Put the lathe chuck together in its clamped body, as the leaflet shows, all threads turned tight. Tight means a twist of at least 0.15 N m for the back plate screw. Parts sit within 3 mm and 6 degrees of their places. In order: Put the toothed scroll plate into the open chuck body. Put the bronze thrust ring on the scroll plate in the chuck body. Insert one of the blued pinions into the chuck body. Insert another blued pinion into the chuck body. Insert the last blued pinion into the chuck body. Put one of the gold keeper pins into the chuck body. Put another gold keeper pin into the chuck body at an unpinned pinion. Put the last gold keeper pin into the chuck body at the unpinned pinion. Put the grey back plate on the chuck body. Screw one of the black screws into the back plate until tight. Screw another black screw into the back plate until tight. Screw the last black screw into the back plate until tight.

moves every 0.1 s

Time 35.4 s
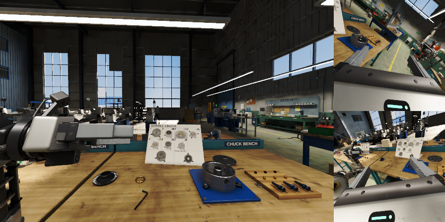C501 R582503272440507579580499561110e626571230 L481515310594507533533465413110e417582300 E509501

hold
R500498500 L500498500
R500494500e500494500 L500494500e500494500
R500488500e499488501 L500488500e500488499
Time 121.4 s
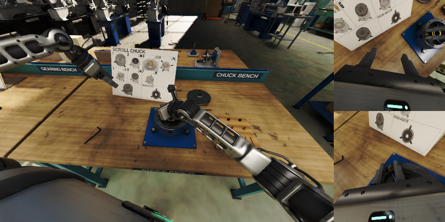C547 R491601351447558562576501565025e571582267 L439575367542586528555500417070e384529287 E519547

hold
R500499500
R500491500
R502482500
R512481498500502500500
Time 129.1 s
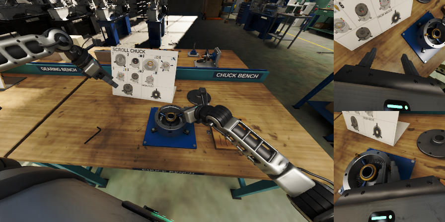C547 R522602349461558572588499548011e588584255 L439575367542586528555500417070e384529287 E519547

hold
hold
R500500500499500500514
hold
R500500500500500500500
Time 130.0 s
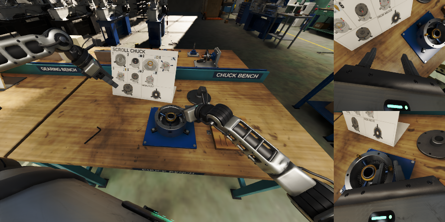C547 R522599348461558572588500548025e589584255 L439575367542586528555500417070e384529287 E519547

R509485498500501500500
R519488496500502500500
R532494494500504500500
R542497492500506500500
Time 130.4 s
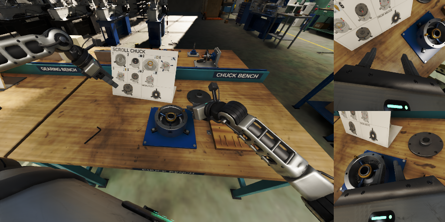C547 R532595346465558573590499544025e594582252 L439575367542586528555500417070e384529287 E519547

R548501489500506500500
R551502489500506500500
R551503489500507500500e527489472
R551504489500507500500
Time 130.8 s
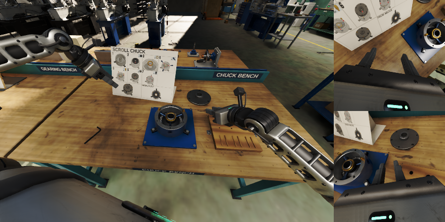C547 R555596341472558577594500534025e606578240 L439575367542586528555500417070e384529287 E519547

R551506489500507500500
R551507490500507500500
R551507490500506500500
R551508489499506500500
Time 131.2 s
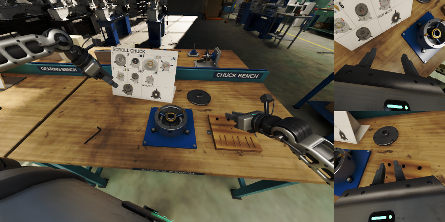C547 R577599336480558579597500525025e615573227 L439575367542586528555500417070e384529287 E519547

R549509489499506500500
R545511490500506500500
R537513492500505500500
R527514494500504500500
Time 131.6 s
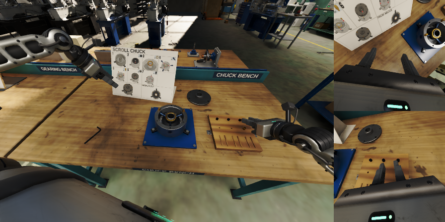C547 R595604332486558580599500517025e619567218 L439575367542586528555500417070e384529287 E519547

R516514497e502497495
R506513499e500500499
R501508500e499502500
Re500501500
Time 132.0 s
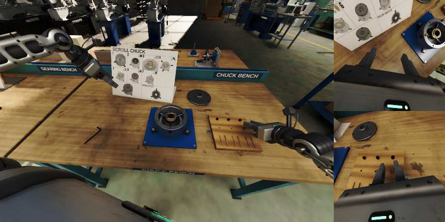C547 R598608332487558580599500516025e619567217 L439575367542586528555500417070e384529287 E519547

hold
hold
R500506500
R500512500
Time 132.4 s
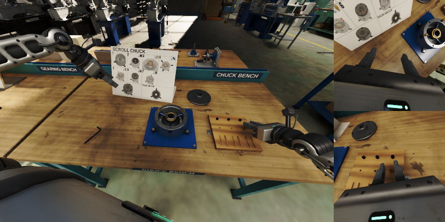C547 R598610332487558580599500516025e619567217 L439575367542586528555500417070e384529287 E519547

R499516500
R499516500
R500513500
R501509500
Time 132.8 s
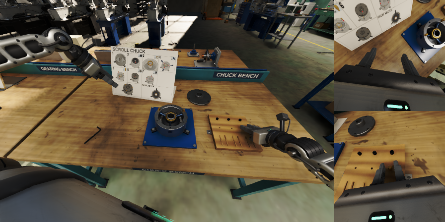C547 R598616332487558580599500516025e618570218 L439575367542586528555500417070e384529287 E519547

hold
R500502500
R500500500500501500475
R500500500
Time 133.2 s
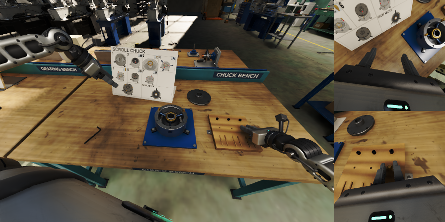C547 R598616332488558580599500515011e617570218 L439575367542586528555500417070e384529287 E519547

hold
hold
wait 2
R500490500
R498480500500499500500
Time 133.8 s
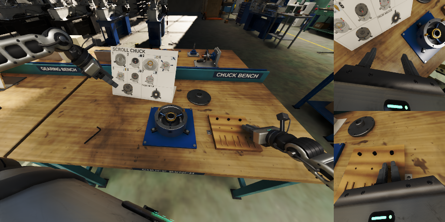C547 R598613332488558580599500515010e617570217 L439575367542586528555500417070e384529287 E519547

R487474499500496500500
R475472498500494500500
R463474497500491500500
R452479496500488500500e500498509
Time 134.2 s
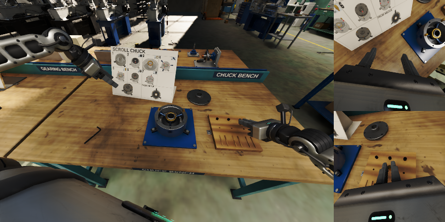C547 R585602331479558578597500526010e619567218 L439575367542586528555500417070e384529287 E519547

R447484496500487500500e498502513
R446488495500487500500e495506515
R446490495500487500500
R446490495500487500500
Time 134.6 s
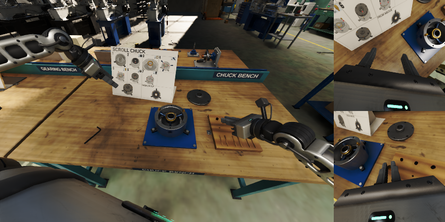C547 R561597329464558573590500544010e617570225 L439575367542586528555500417070e384529287 E519547

R446492494500486501500
R446492495500486501500
R446494494500487500500
R446494494500487500500
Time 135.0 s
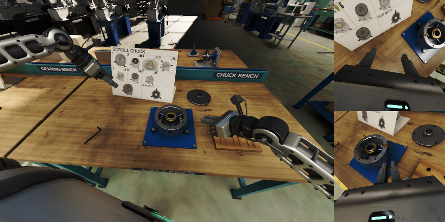C547 R537594326450558564579500562010e611575235 L439575367542586528555500417070e384529287 E519547

R446494494500487500500e482507529
R447495494500487500500
R450497495500487501500
R454499495500488501500
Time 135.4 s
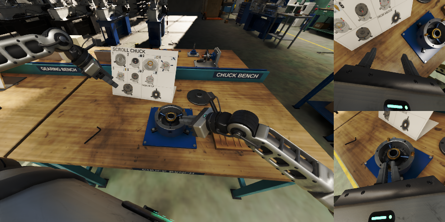C547 R514592324438558553565500576010e602578247 L439575367542586528555500417070e384529287 E519547

R462502495500491500500
R471504496500493500500
R484507498500496500500
R494510499
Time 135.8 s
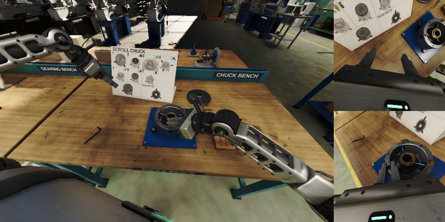C547 R504595323434558547558500582010e595580253 L439575367542586528555500417070e384529287 E519547

R499507500
hold
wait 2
R501502500
R501505500
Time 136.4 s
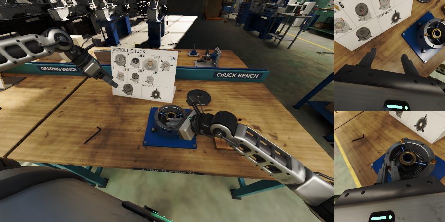C547 R504596323434558547558500581010e595581253 L439575367542586528555500417070e384529287 E519547

R500506500
R500506500
R500506500
R501506500
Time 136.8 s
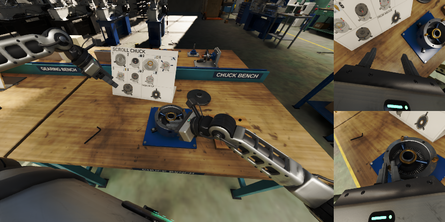C547 R504599323434558547558500581010e595582252 L439575367542586528555500417070e384529287 E519547

R500506500
R500506500
R500505500
hold
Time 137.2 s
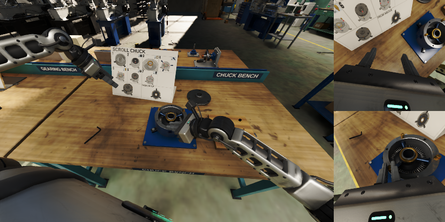C547 R504601323434558547558500582010e594583251 L439575367542586528555500417070e384529287 E519547

hold
hold
R500500500499500500514
hold
hold
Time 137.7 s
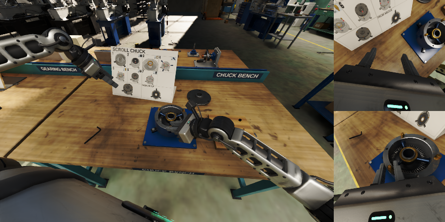C547 R504601323434558547558501581024e594583251 L439575367542586528555500417070e384529287 E519547

hold
R500498500
R500489500
R502480500
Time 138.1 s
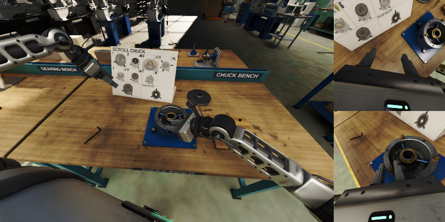C547 R504598323434558547558501581024e595582251 L439575367542586528555500417070e384529287 E519547

R513473499500502500500
R526471499500505500540
R538474498501508500540
R546479497500510500540
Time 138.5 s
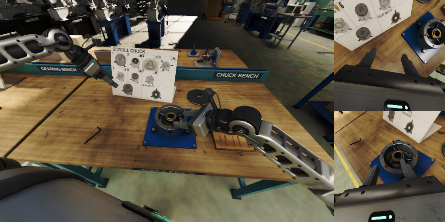C547 R517586322438558553565500576068e602577249 L439575367542586528555500417070e384529287 E519547

R550483497500511501510e530483474
R552486498500511500500
R553489498500511500500
R553490497500511500500
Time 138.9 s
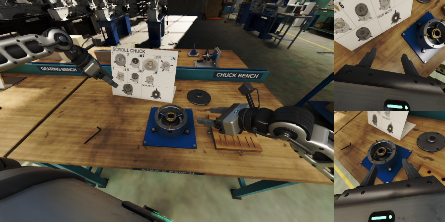C547 R540580320448558563577501563069e614570236 L439575367542586528555500417070e384529287 E519547

R553491497500511500500
R553492497500512500500
R553492497501512500500
R553492497501511500500
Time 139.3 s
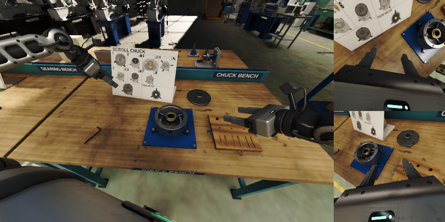C547 R564577319460557571587500549069e622560221 L439575367542586528555500417070e384529287 E519547

R552492497500511499500
R549492497500511499500
R542494498500509500500
R534495498500507500500
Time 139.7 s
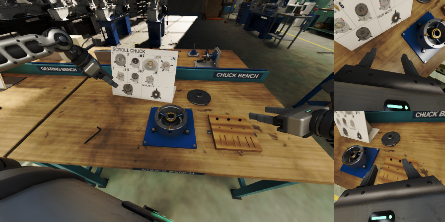C547 R584573317471557577593500535069e626549209 L439575367542586528555500417070e384529287 E519547

R524496498500505500500
R516497499500504500500
R508499500
hold
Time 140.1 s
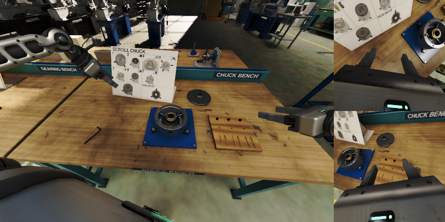C547 R590572317474557578595500531069e627545206 L439575367542586528555500417070e384529287 E519547

hold
hold
B504500505
B514500518
B529501535
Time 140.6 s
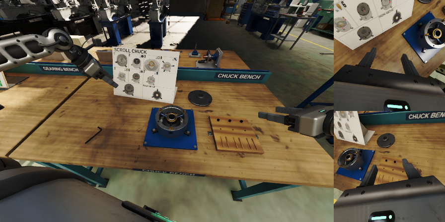C547 R589572319474557578595500532069e627545209 L438574368541586529556500417070e383529288 E519547

L499502502 B541502550
L499502502 B548502558
R499500502 B547502558
B541502550
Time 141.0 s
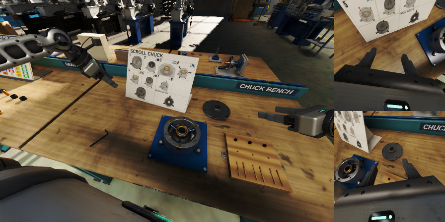C546 R586568321473558577595500532069e624541210 L434570369541586528556500417070e380525288 E519547

B529502536
R500499498 B514501518
hold
R501499496 L501498498
